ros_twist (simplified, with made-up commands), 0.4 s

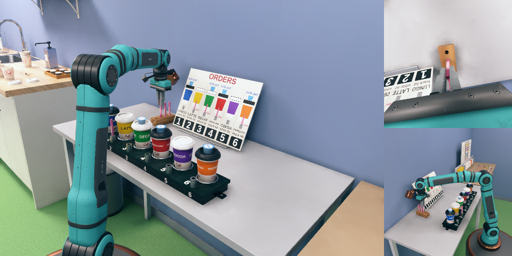R 493 539 112, 0 0 -100, -39 92 0, 9. Base. Camera 60 -871 572, 37 85 -37, 92 -39 2

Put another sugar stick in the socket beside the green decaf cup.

twist: {linear: {x: -0.026, y: -0.036, z: 0.200}, angular: {x: 0.00, y: 0.00, z: 0.00}}
gripper: {position: 0.007}
cmd_vel: {linear: {x: 0.000, y: 0.000}, angular: {z: 0.000}}
